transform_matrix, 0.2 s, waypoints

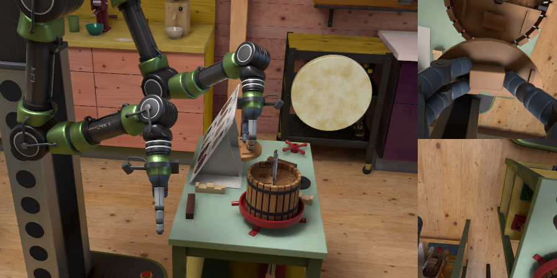R 338 -300 188, 0 0 -100, -26 97 1, 126, tips 0 -75 146, 12 74 147, -12 74 147. L 526 -22 254, 0 0 -100, 18 -98 0, 29, tips 0 23 145, 12 -23 147, -12 -23 147. Base. Camera 606 -1233 856, -14 89 -44, 99 17 2
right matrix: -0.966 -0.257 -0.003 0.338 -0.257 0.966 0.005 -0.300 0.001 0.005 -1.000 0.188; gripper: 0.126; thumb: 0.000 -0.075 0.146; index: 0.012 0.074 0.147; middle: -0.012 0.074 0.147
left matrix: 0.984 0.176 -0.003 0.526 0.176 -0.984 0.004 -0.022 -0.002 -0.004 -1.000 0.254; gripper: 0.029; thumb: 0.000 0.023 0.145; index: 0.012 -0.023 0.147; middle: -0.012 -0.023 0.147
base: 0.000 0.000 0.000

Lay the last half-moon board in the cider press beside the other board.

right matrix: -0.968 -0.250 0.000 0.338 -0.250 0.968 0.003 -0.300 0.000 0.003 -1.000 0.189
left matrix: 0.991 0.133 -0.004 0.626 0.133 -0.991 0.004 -0.015 -0.003 -0.005 -1.000 0.268; gripper: 0.015; thumb: 0.000 0.017 0.143; index: 0.012 -0.018 0.146; middle: -0.012 -0.018 0.146
base: -0.001 0.001 0.000
